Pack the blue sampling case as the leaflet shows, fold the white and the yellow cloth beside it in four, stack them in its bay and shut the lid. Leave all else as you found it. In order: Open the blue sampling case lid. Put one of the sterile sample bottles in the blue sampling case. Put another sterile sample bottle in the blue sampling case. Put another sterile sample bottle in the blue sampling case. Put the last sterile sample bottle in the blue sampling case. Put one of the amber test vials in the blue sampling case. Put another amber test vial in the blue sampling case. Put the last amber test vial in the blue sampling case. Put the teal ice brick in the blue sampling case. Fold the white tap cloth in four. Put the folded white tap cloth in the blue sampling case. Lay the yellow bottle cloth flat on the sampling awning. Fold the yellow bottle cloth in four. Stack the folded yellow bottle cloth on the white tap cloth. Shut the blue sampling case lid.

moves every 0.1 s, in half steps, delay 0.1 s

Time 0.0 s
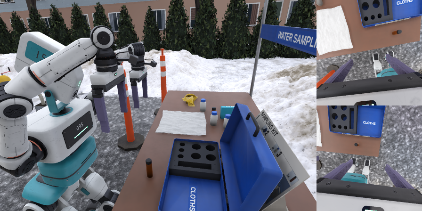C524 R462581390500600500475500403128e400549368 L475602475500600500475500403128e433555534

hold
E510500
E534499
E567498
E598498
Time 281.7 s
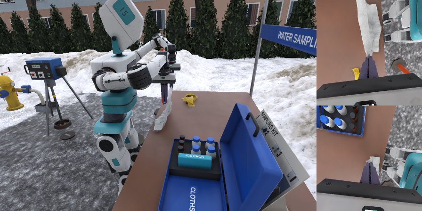C524 R508618503500600500402500520002e481556432 L522617573500600500402500520003e501541644

R539532490 L539532488
R539530490 L537532489
R539530488 L537532491
R539530488 L539530490
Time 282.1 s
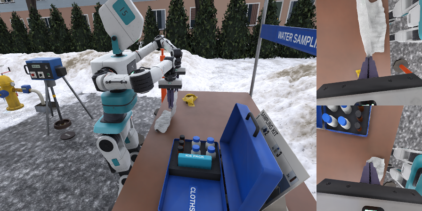C524 R516625501500600500402500520002e483561433 L531625571500600500402500520003e506543640

R539530490 L539530490
R539530490 L539530488
R539530490 L539530488
R539530488 L539530490
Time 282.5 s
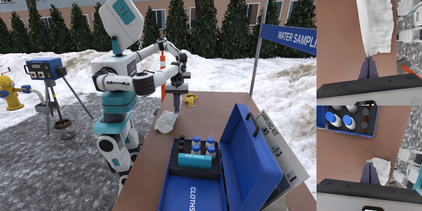C524 R525632498500600500402500520002e485564435 L540631568500600500402500520003e510548635

R539530488 L541530490e516512472
R541528490 L541528488
R541528488 L541526488
R539526490 L539528490
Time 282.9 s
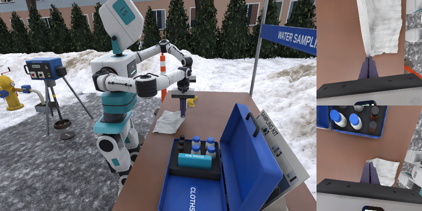C524 R534638496500600500402500520002e487568437 L549638566500600500402500520003e514551629

R537524491 L537524491
R533520491e511504515 L535520491
R529516491 L529516491
R526514494 L524514494
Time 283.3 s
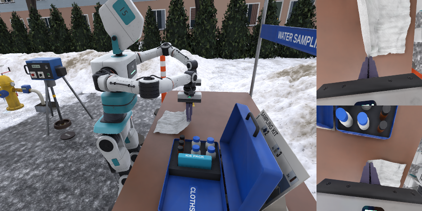C524 R542644494500600500402500520002e490570440 L557644564500600500402500520003e517556623

R520512494 L520512494
R514508495 L516508497
hold
R502500500
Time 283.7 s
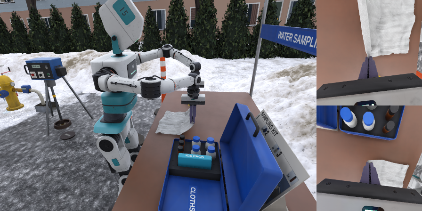C524 R547646492500600500402500520002e491571442 L562646563500600500402500520003e518559620

hold
L500500500
hold
hold
R494496503 L494496501
